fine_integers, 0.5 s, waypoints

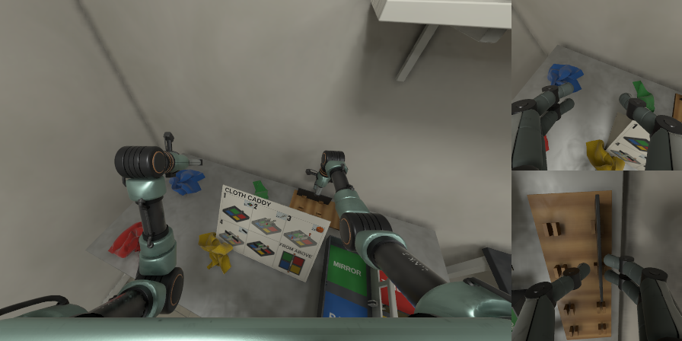R 623 -309 904, 4 -1 -100, 92 -38 4, 18, tips 0 -17 145, 12 17 146, -12 17 146. L 545 238 1192, 69 0 -72, 0 -100 0, 59, tips 0 39 146, 12 -38 147, -12 -38 147. Base. Head 0 49. Camera 133 0 1620, 66 0 -75, 0 -100 0
62320,-30906,90377,25873,17289,392,1758,0,-1731,14475,1151,1728,14604,-1152,1746,14599,54514,23823,119162,-29147,26,-11718,5945,0,3869,14580,1151,-3786,14668,-1152,-3786,14668,0,0,0,2,8487

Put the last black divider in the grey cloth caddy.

63204,-30829,88109,25920,17322,268,1818,0,-1835,14563,1151,1714,14615,-1151,1742,14718,54517,23823,119168,-29133,32,-11730,6006,0,3825,14584,1152,-3821,14671,-1151,-3821,14671,13,3,1,-4,8491
